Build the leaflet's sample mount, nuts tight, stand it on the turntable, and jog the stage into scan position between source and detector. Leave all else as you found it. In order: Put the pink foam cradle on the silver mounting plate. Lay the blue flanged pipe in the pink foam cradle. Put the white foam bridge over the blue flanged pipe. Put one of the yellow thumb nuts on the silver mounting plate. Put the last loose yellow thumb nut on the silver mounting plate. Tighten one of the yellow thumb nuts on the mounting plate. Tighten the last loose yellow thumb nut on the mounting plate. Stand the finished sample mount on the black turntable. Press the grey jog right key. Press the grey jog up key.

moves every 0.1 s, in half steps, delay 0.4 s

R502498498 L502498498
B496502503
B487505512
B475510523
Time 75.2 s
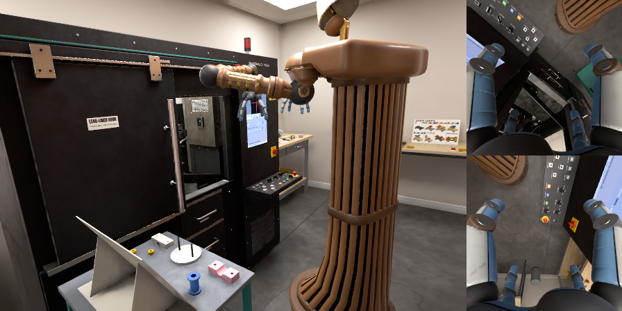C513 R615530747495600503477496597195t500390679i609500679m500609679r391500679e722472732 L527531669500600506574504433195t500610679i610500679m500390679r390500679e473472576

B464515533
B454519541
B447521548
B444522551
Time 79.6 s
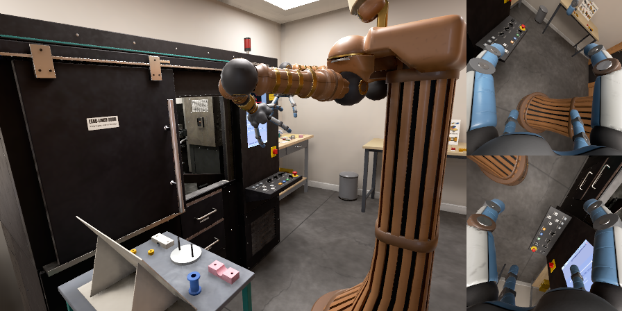C513 R578530672494600501446496584195t500390679i609500679m500609679r391500679e684472694 L546540591556552565537415537195t500610679i610500679m500390679r390500679e507488441

L420528501496436444500e521534463
L416540490496436446500e521532467
L413552478494436446500e522530469
L413562466493436448500
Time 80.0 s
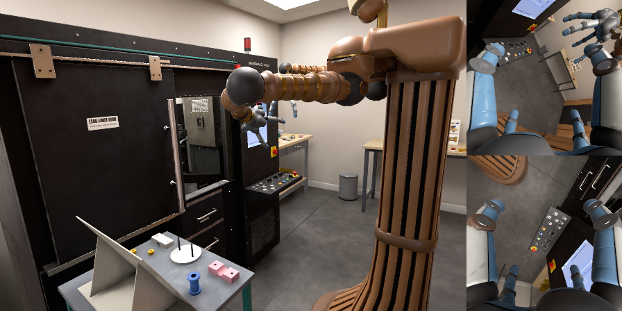C513 R578530672494600501446496584195t500390679i609500679m500609679r391500679e684472694 L533541596538532587479412542195t500610679i610500679m500390679r390500679e512495433

L417570457491438451500
L423578447490440453500
L433584437488442455500
L444588430489444457500
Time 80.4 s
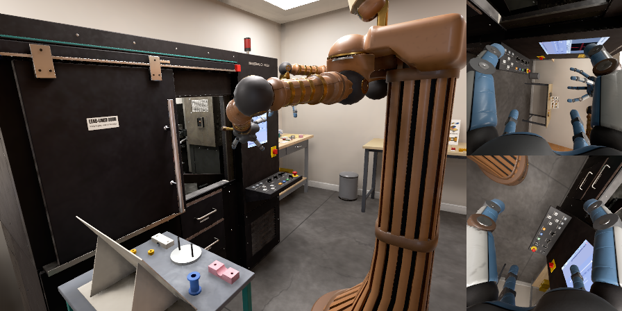C513 R578530672494600501446496584195t500390679i609500679m500609679r391500679e684472695 L512552592506527596429433523195t500610679i610500679m500390679r390500679e517502425

L453590426489446459500
L465590424488450462500e514514487
L475586422487454466500e510506490
L483580424485456470500e508506490
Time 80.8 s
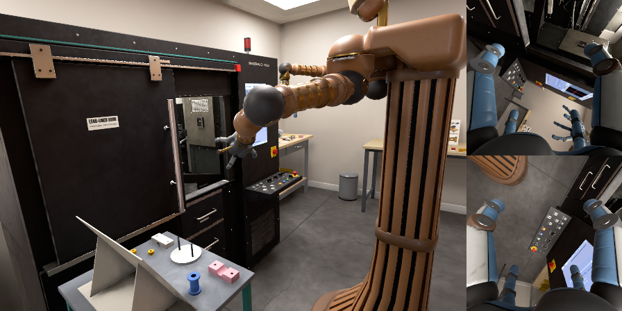C513 R578530672494600501446496584195t500390679i609500679m500609679r391500679e684472695 L496571579477537590407464491195t500610679i610500679m500390679r390500679e523508418

L493572428486462472500e509510494
L502566432489466476500e507506494
L505558438489470480500e503502497
L507548447490474482500e502506500
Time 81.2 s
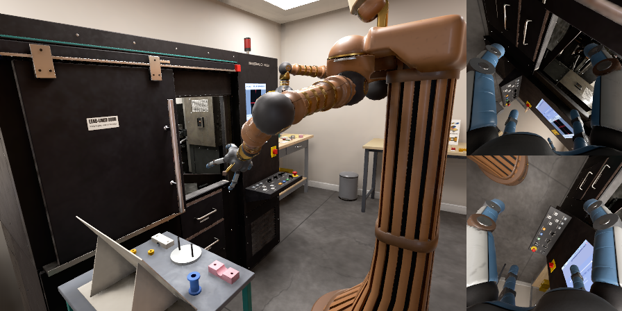C513 R578530672494600501446496584195t500390679i609500679m500609679r391500679e684472694 L488591562459553574409487460195t500610679i610500679m500390679r390500679e528512414

L509540455491478486500e500504500
L509530465492484490500e498504502
L507520476494488491500e498502500
L507512484e495500507
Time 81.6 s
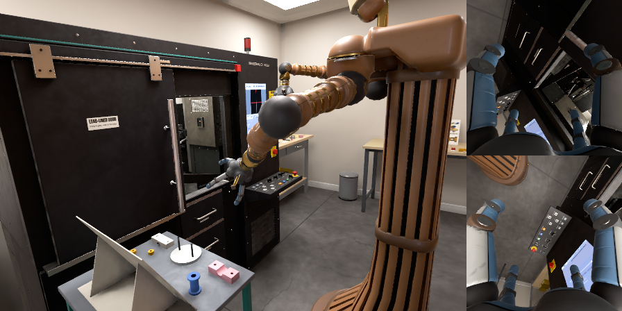C513 R578530672494600501446496584195t500390679i609500679m500609679r391500679e683472694 L488604548454565560420498441195t500610679i610500679m500390679r390500679e531515411

L505504493498498498500e493496506
L503500497
hold
hold
